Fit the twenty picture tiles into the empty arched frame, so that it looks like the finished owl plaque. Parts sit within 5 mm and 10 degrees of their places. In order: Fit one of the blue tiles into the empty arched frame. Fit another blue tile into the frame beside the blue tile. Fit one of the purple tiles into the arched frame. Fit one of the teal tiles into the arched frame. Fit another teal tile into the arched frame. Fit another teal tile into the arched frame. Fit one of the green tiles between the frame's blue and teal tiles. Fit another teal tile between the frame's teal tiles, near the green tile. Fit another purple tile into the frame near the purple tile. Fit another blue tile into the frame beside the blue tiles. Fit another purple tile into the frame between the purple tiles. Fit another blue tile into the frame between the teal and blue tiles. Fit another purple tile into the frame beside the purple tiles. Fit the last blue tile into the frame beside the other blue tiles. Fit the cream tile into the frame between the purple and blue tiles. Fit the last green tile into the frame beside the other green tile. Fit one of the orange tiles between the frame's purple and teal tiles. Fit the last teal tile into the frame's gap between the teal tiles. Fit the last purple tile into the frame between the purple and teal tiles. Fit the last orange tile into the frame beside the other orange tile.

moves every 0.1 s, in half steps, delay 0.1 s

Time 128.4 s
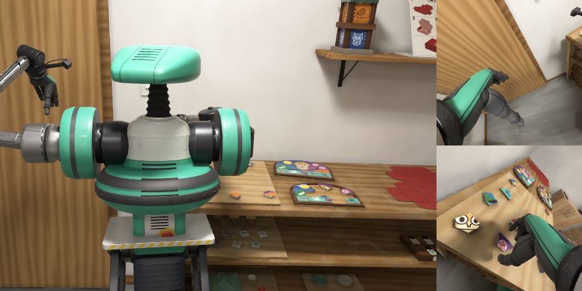C519 R464657631502600500599498510044t515506624i515586626m506544574r490540566l478539559e502592576 L356588578500600500517500401096t515512623i521394624m504394625r487393622l472396602e337583484

hold
R500516500500502502500t500505500i500495500
R500532498t500511500i500490500
R500528498t500512500i500489500
R500512500500502500500t500510500i500488500
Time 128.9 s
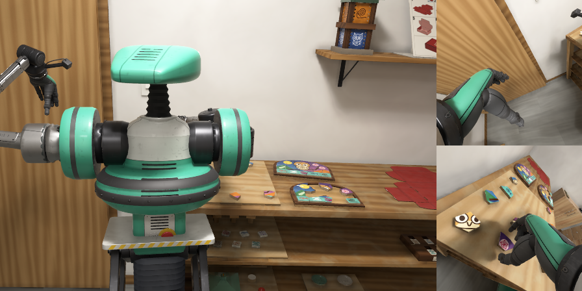C519 R464661631502600499600498510037t515511624i515582626m506544574r490540566l478539559e501594576 L356588578500600500517500401096t515512623i521394624m504394625r487393622l472396602e337583484

Rt500509500i500488500
Rt500509500i500494500
Rt500509500i500494500
R500496500t500501499i500495498
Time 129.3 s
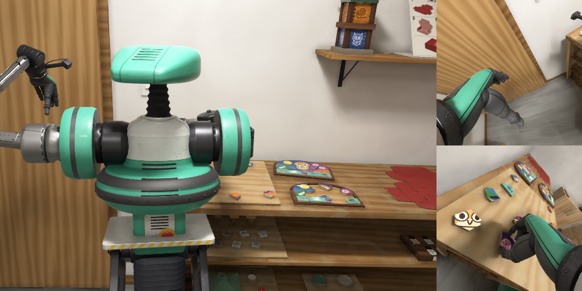C519 R464662631502600499600498509020t515522625i515570626m506544574r490540566l478539559e501595576 L356588578500600500517500401096t515512623i521394624m504394625r487393622l472396602e337583484

R500484500t500503498i501489497m500500497r500500497l501500498
R504468500t501505498
R514450497500496500500t501509498m500500497r500500497l501500497
R534444494500494500500t501510499i501493499m500500497r500500497
